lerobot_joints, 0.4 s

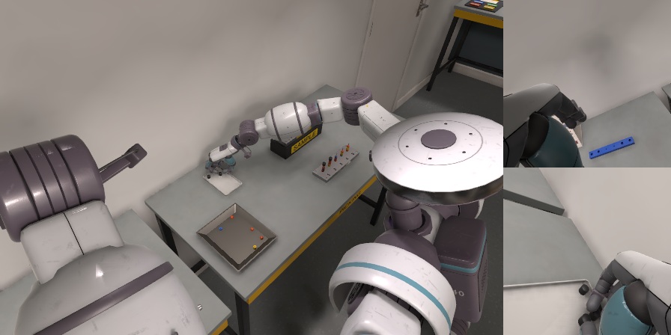R joints 103 47 -99 83 83 -31 4, 862 -225 14, 7 5 -100, 82 56 9, 6, tips 24 39 133, 26 77 136, 9 54 92. L joints 36 114 28 98 111 -89 18, 502 516 674, 0 0 -100, -100 0 0, 119, tips 21 14 152, 30 -130 154, 6 -130 154. Torso joints 480. Base. Camera 99 610 1130, 41 -59 -70, -83 -56 -2
{"right_j1.pos": 103.0, "right_j2.pos": 47.5, "right_j3.pos": -99.3, "right_j4.pos": 82.7, "right_j5.pos": 82.5, "right_j6.pos": -30.6, "right_j7.pos": 3.8, "right_grip.pos": 5, "right_thumb_x.pos": 23.6, "right_thumb_y.pos": 38.8, "right_thumb_z.pos": 133.1, "right_index_x.pos": 26.2, "right_index_y.pos": 77.2, "right_index_z.pos": 135.8, "right_middle_x.pos": 8.8, "right_middle_y.pos": 54.1, "right_middle_z.pos": 92.5, "left_j1.pos": 35.7, "left_j2.pos": 113.6, "left_j3.pos": 28.2, "left_j4.pos": 97.9, "left_j5.pos": 111.4, "left_j6.pos": -88.8, "left_j7.pos": 18.2, "left_grip.pos": 100, "left_thumb_x.pos": 21.4, "left_thumb_y.pos": 13.5, "left_thumb_z.pos": 151.9, "left_index_x.pos": 29.9, "left_index_y.pos": -129.6, "left_index_z.pos": 153.6, "left_middle_x.pos": 5.7, "left_middle_y.pos": -130.1, "left_middle_z.pos": 154.5, "t1.pos": 479.5, "forward.pos": 0.0, "left.pos": 0.0, "turn_left.pos": 0.0}

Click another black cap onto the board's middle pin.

{"right_j1.pos": 102.8, "right_j2.pos": 47.4, "right_j3.pos": -99.3, "right_j4.pos": 82.6, "right_j5.pos": 82.4, "right_j6.pos": -30.4, "right_j7.pos": 3.9, "right_grip.pos": 0, "right_thumb_x.pos": 24.6, "right_thumb_y.pos": 43.8, "right_thumb_z.pos": 133.1, "right_index_x.pos": 27.2, "right_index_y.pos": 71.2, "right_index_z.pos": 135.8, "right_middle_x.pos": 8.8, "right_middle_y.pos": 54.2, "right_middle_z.pos": 91.8, "left_j1.pos": 35.7, "left_j2.pos": 113.6, "left_j3.pos": 28.2, "left_j4.pos": 97.9, "left_j5.pos": 111.4, "left_j6.pos": -88.8, "left_j7.pos": 18.2, "left_grip.pos": 100, "left_thumb_x.pos": 21.4, "left_thumb_y.pos": 13.5, "left_thumb_z.pos": 151.9, "left_index_x.pos": 29.9, "left_index_y.pos": -129.6, "left_index_z.pos": 153.6, "left_middle_x.pos": 5.7, "left_middle_y.pos": -130.1, "left_middle_z.pos": 154.5, "t1.pos": 479.6, "forward.pos": -0.1, "left.pos": -0.1, "turn_left.pos": 0.0}
